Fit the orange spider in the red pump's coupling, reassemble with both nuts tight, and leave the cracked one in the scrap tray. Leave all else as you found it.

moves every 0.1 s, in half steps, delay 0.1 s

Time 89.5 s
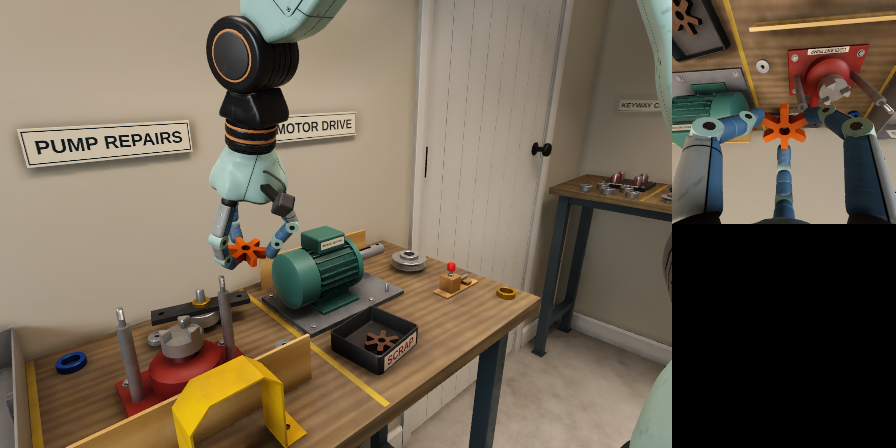C518 R469551375484596522402486488051t500467646i530517646m471517646e537443323

R408506462474496482500
R434542472482496486500
R465576487490496493500
R488580497
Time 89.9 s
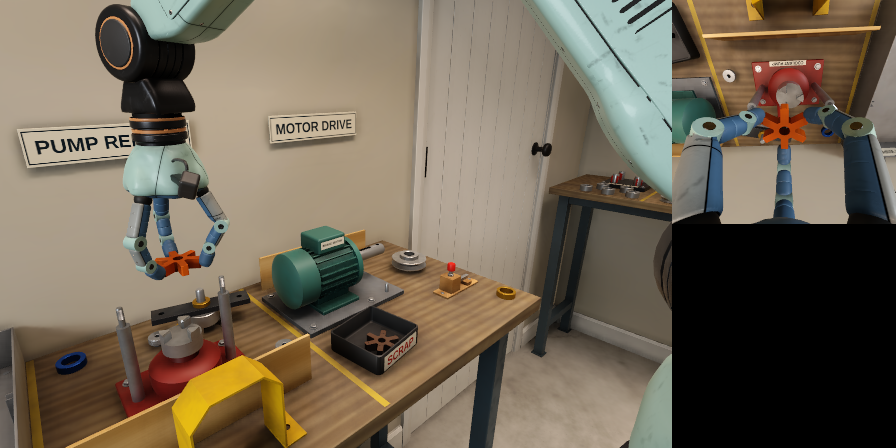C518 R447552366500600502401500487051t500467646i530517646m471517646e518454329

R497568500498498501500
R500548500501498502500
R500534500
R502518499
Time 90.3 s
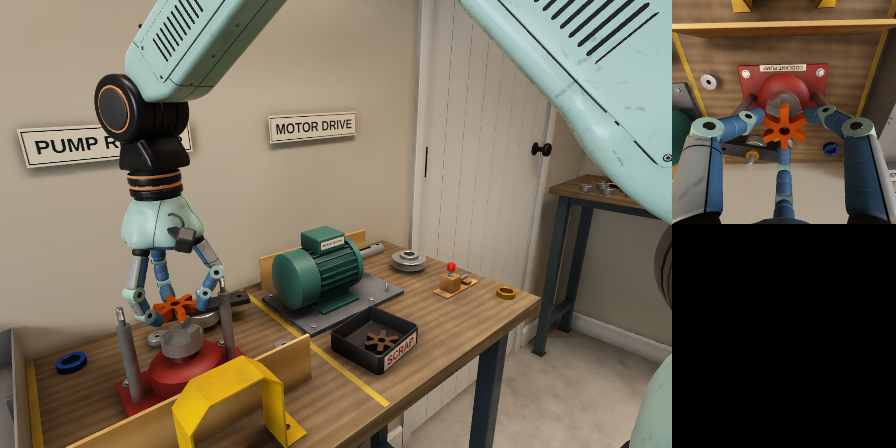C518 R445567365501600500401501485051t500467646i530517646m471517646e512460332

hold
R501500502
hold
hold
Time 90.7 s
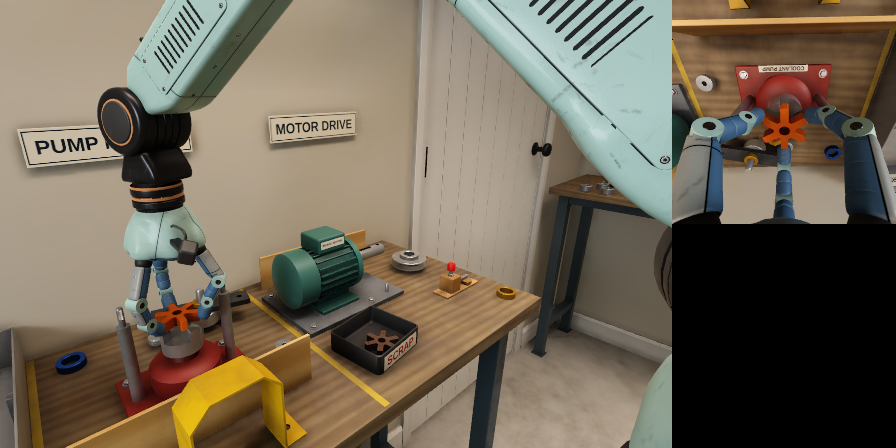C518 R446570365500600500401500485051t500467646i530517646m471517646e511460333

hold
R502502499t500513496i483492494
R502506499
R500508500
R500510500
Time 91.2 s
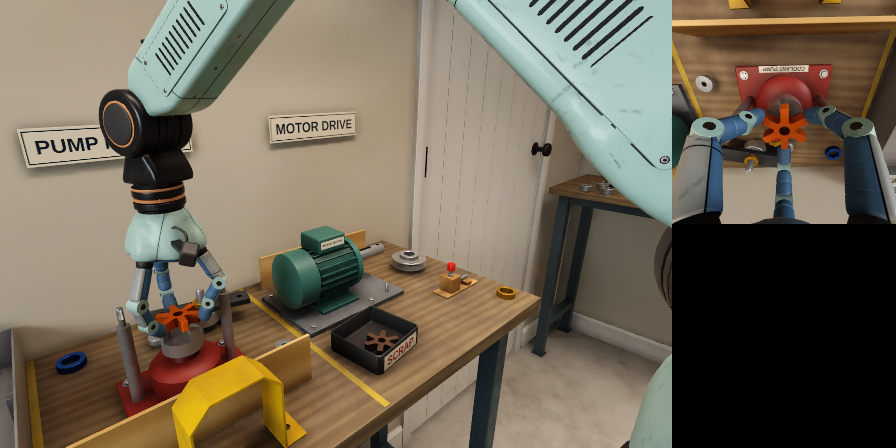C518 R446570365500600500401500485051t500467646i529517646m471517646e511460333

R500510500
R500510500
R500510500
R500510500
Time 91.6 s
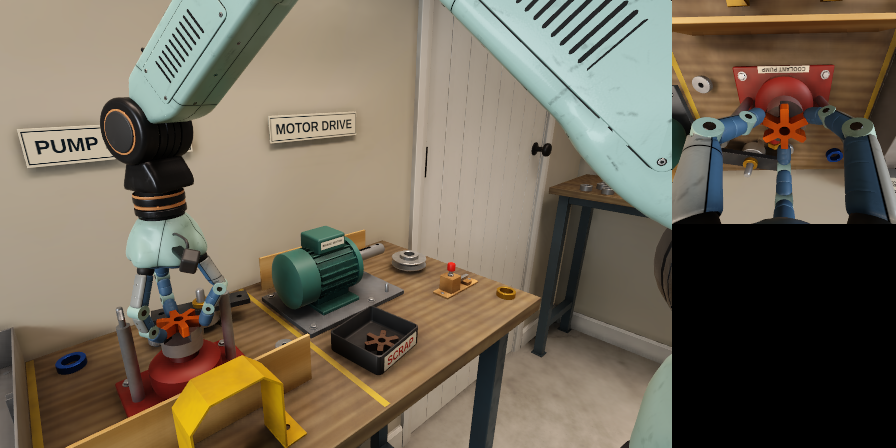C518 R446572365500600500401500485051t500467646i529517646m471517646e510461333

R500512500
R500512500
R498510501
R500500500
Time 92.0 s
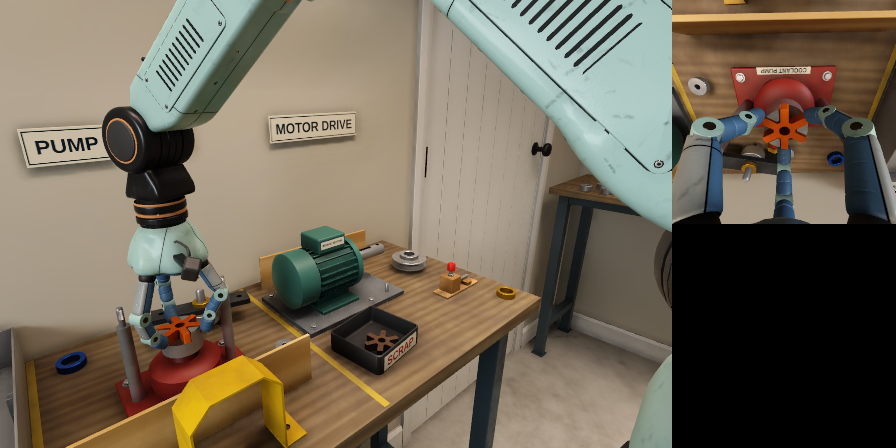C518 R446575365500600500401500485051t500467646i529517646m471517646e509462334

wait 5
Rt500512496i484492495m515491495
Rt500506498i492496498m507496498
Rt500499500i501500500m500500501
Rt500498500i502501500m498501500
Rt500496500i503502500m497502500
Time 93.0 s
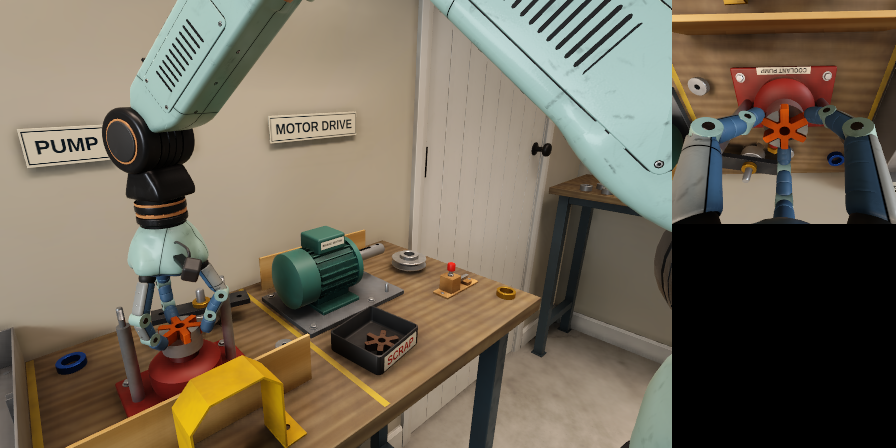C518 R446575365500600500401500485054t500466646i531517646m470518647e509462334

hold
hold
Rt500498500
Rm499500500
R500488500
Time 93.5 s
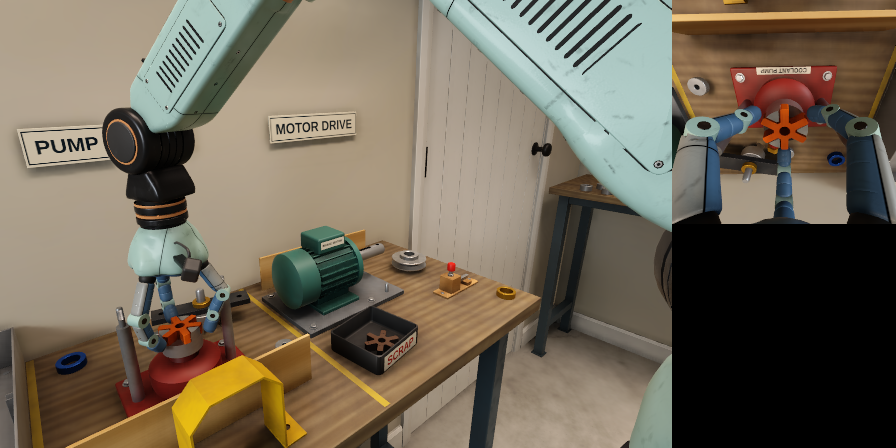C518 R446575365500600500401500485060t500462646i533519646m467519646e509462334

R500468500t500501500i499500500m501499500
R500448500t500511500i490494500m510494500
R500432500498504501500
R497422512498510501500t500511500i490494500m510494500
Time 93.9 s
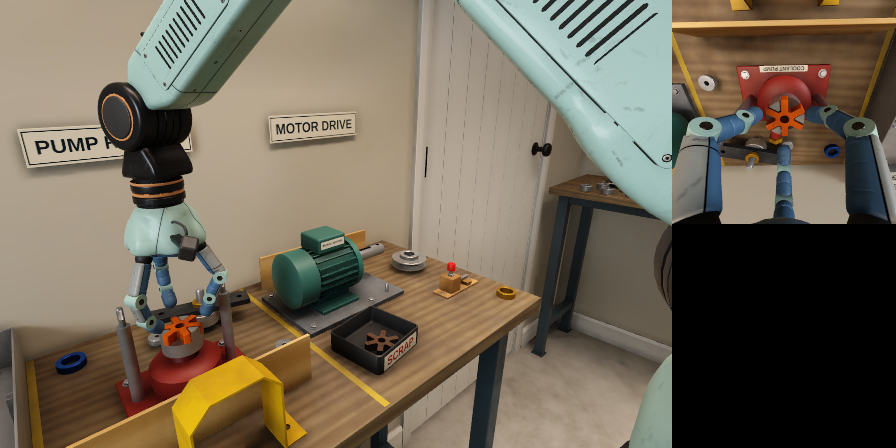C518 R446566365500600500401500485050t500467646i529517646m471516647e512460332

R495424529500512500500t500503500i499499500m501499500
R491450554500514500500t500504499i494497498m506497498
R486490581500514500500t500504500i496498500m504498500
R484522595499512498500
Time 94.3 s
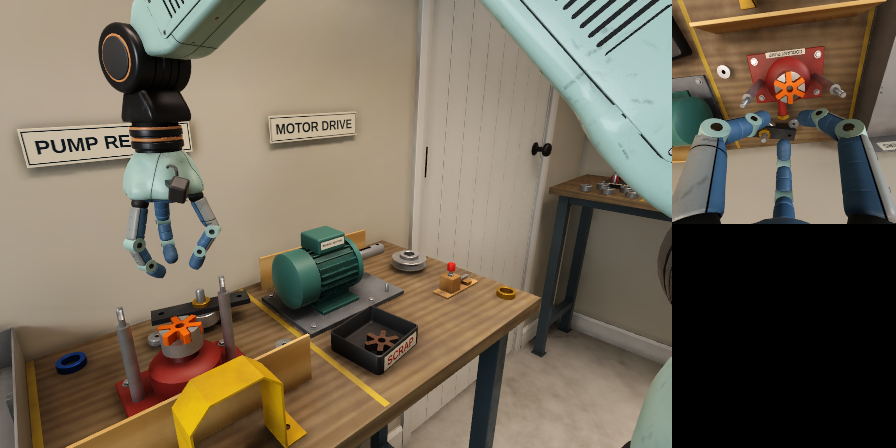C518 R444553374499600500400499495034t500475646i522513646m478512646e515457333

R484536595500510500500t500503501i498499501m502499501
R485542589501512502500t500503499i496498498m504498498
R486548584503512500500t500508497i489494495m511494495
R490558566503510500500t500503499i496498499m504498499
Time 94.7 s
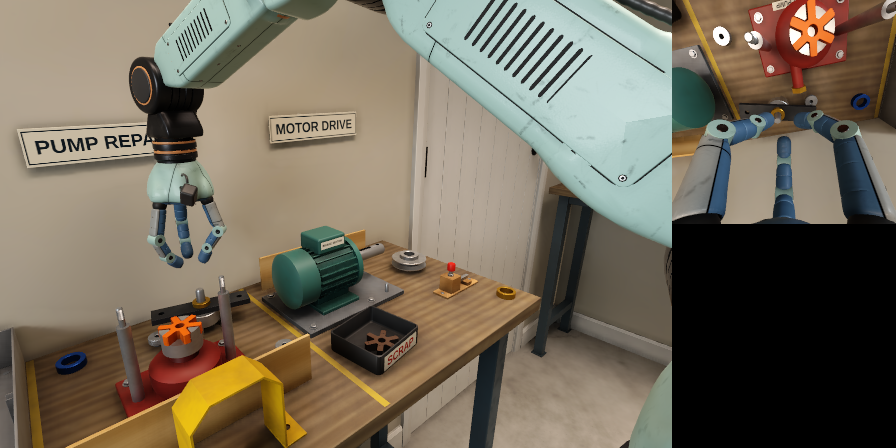C518 R441561395500600499400500504025t500479646i517510645m483510645e508470344

R493566538500508500500t500506498i493496497m507496497
R496558515500506500500t500496502i506503503m494503503
R497540502
R499524498501502502500
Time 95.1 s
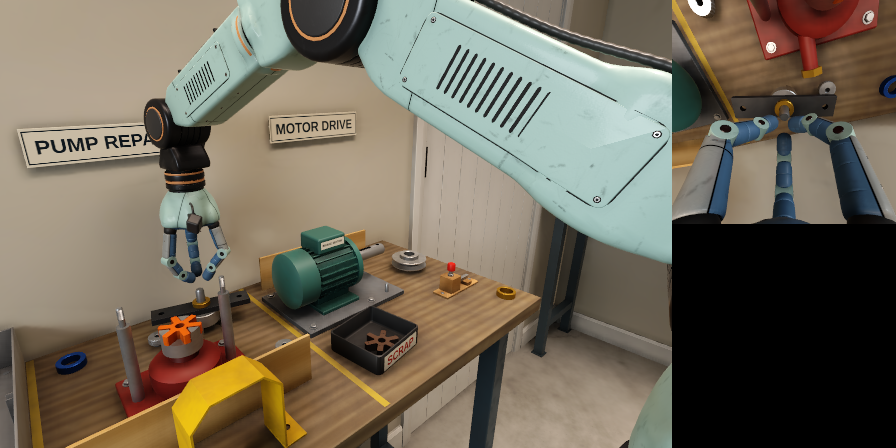C518 R440574402500600499400500510017t500482645i514508644m486508644e504481351

R502510499
hold
hold
hold
R499508498
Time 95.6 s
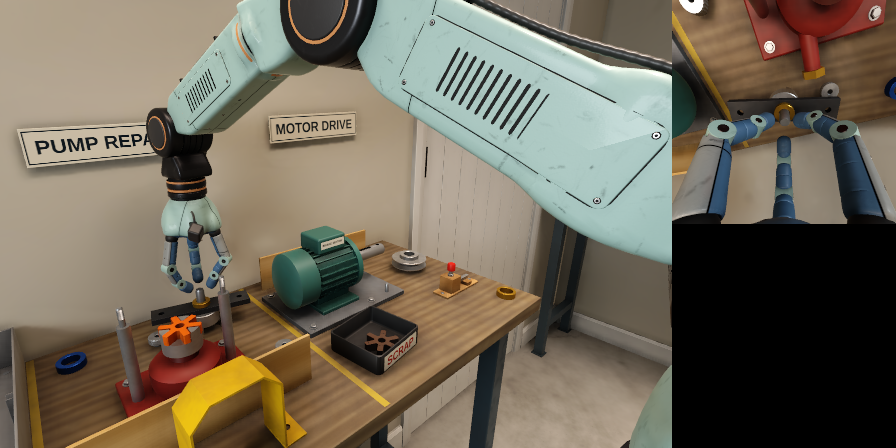C518 R440576402500600500401500510026t500479646i518510646m482510646e504482351

R500518497502498499500t500506500i496497500m505497500
R502522499t500502499i497498499m503498499
R500520500t500511495i487492493m513492493
R500512500t500504500i496498500m504498500
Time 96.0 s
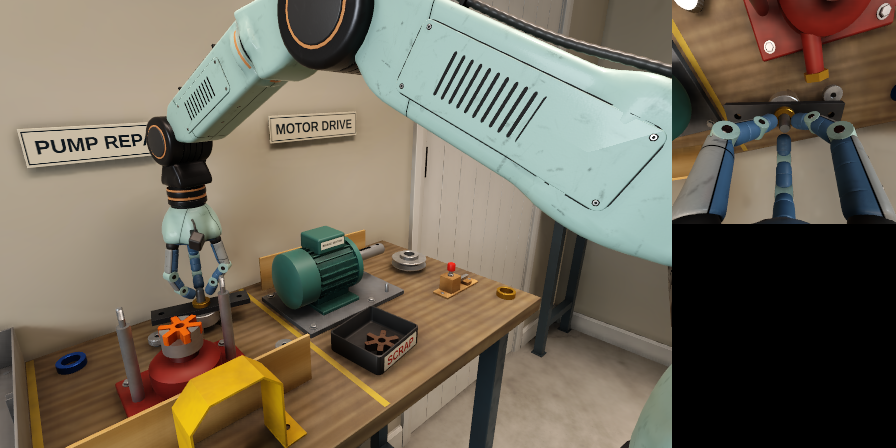C518 R440579402500600500400500509019t500483646i515509646m485508646e503483352

Rt500501502i499500502m499501502
Rt500499500i497499499m503499499
Rt500510493i484491489m516491489
Rt500520486i475485479m526485479
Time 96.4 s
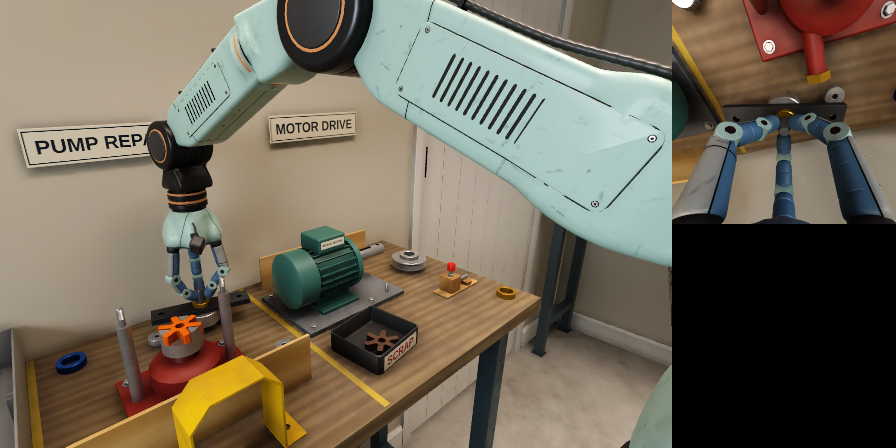C518 R440580402500600500400500509012t500486645i512507645m488507645e503483352

Ri474486479m526485479
Rt500518489i475487481
Rm525487481
hold
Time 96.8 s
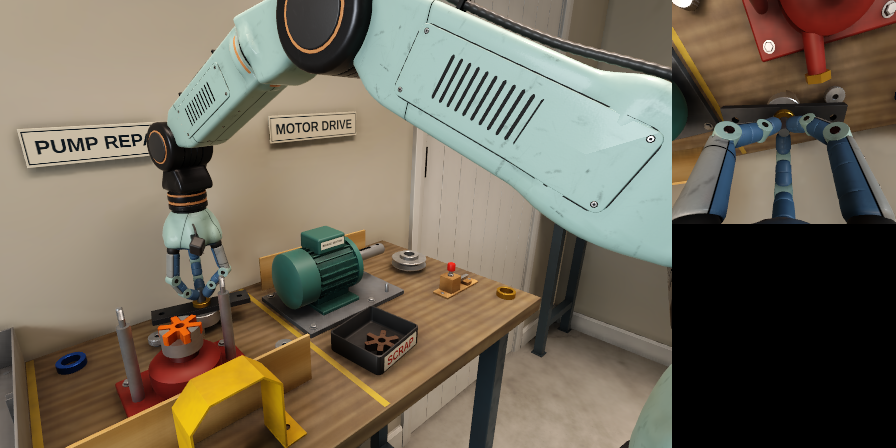C518 R440581402500600500400500509008t500488643i511505644m489505644e503484352

hold
R500496500
R500494500
hold
hold
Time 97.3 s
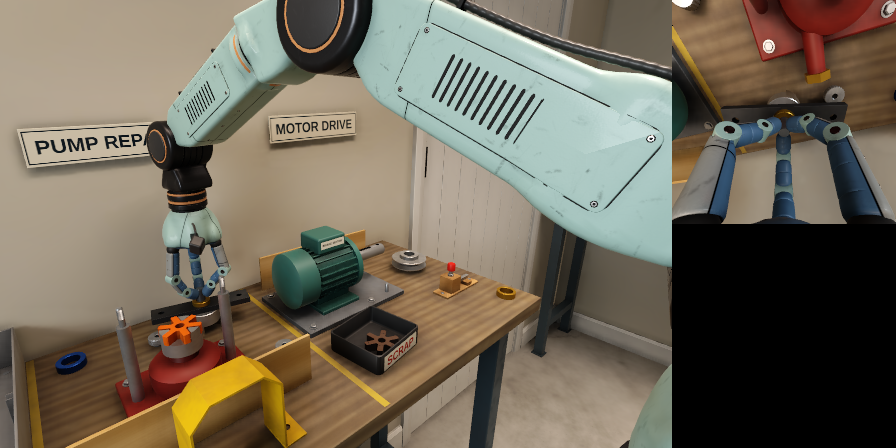C518 R440580402500600500400500509008t500488643i511505644m489506644e503484352

hold
R500480500
R500460497500498500500
R500440497500496500500
R502424493500492500500
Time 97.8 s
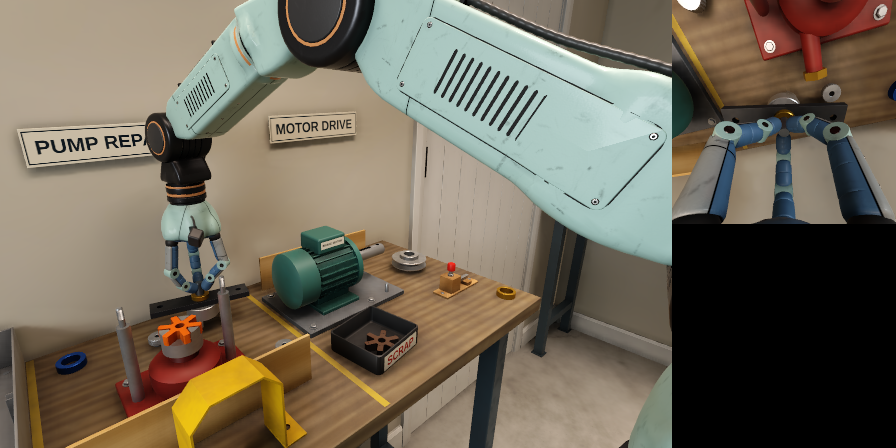C518 R440576402500600500400500509008t500488643i511505644m489506644e503482351

R504416472500490500500
R509418448500488500500
R513426428500486500500
R516438418499488498500
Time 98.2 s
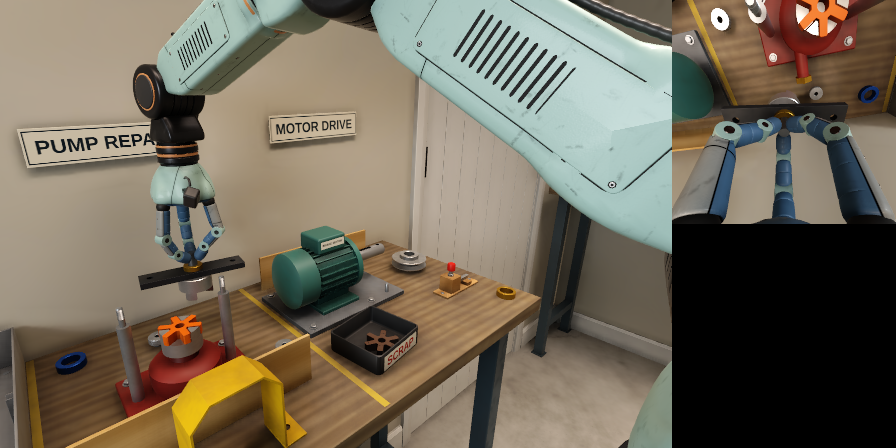C518 R441559396500600501400500501008t500488643i511505644m489506644e508471345

R515444414499488498500
R515446411499488498500
R515452414500488500500
R514464419498488501500
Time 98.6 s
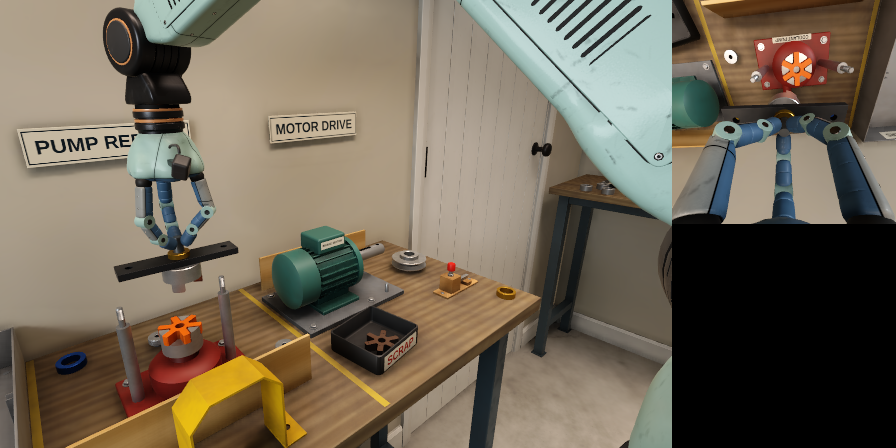C518 R444547377500600501400500492008t500488643i511505644m489506644e515458334

R507498450497490500500
R503528480
R500536497499498498500
R498526501i475488481m526487480
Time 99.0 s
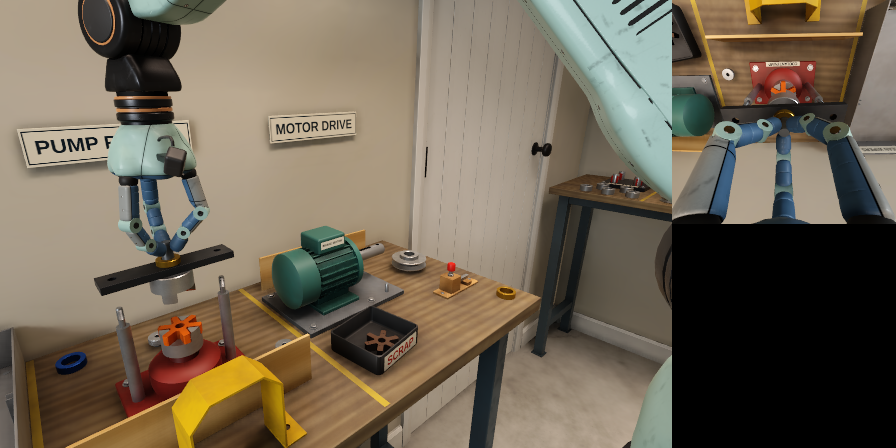C518 R446546365500600500401500485008t500488643i511505644m489506644e519453328

R500514500
hold
hold
hold
